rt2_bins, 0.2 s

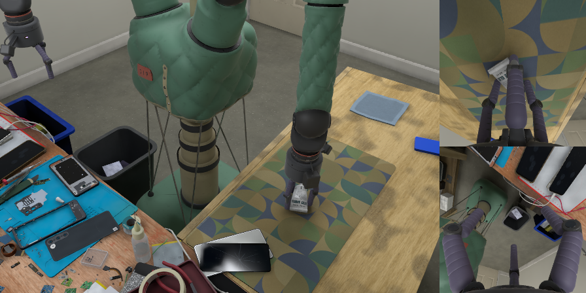R 472 -126 221, 0 2 -100, 93 -38 -1, 102. L 229 574 23, 1 -1 -100, 39 -92 1, 54. Camera 887 899 790, -57 -51 -64, -66 75 0

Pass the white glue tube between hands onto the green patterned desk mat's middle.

0 128 128 128 127 129 128 0 128 128 126 128 128 128 123
